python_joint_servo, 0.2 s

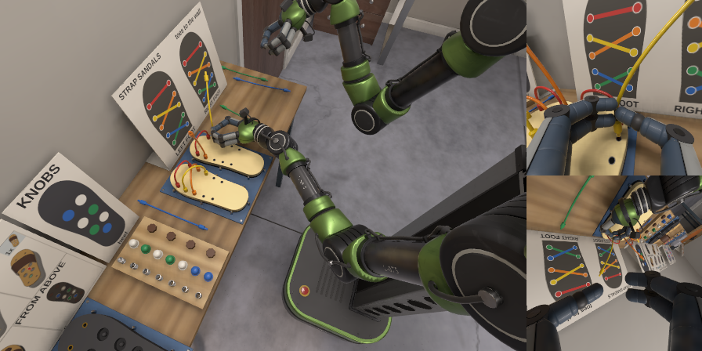R joints 29 13 130 28 -99 -117, 543 -282 1086, 44 72 -54, -64 67 37, 26, tips 0 -22 129, 12 21 131, -12 21 131. L joints -44 11 79 -59 -25 148, 635 -92 895, 94 30 -13, 28 -94 -19, 0, tips 0 10 130, 12 -5 131, -12 -5 131. Torso joints 597. Base. Camera 303 363 1586, 16 -46 -87, -93 -37 3
right.servo_j([0.501, 0.231, 2.262, 0.490, -1.721, -2.034])
right.gripper.move(0.026)
right.move_thumb(0.000, -0.022, 0.129)
right.move_index(0.012, 0.021, 0.131)
right.move_middle(-0.012, 0.021, 0.131)
left.servo_j([-0.770, 0.191, 1.376, -1.028, -0.435, 2.581])
left.gripper.move(0.000)
left.move_thumb(0.000, 0.010, 0.130)
left.move_index(0.012, -0.005, 0.131)
left.move_middle(-0.012, -0.005, 0.131)
torso.move(0.597)
base.move(0.000, 0.000, 0.000)

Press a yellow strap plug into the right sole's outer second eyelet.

right.gripper.move(0.027)
left.servo_j([-0.775, 0.193, 1.327, -1.200, -0.409, 2.730])
left.move_thumb(0.000, 0.006, 0.128)
left.move_index(0.012, -0.002, 0.129)
left.move_middle(-0.012, -0.002, 0.129)
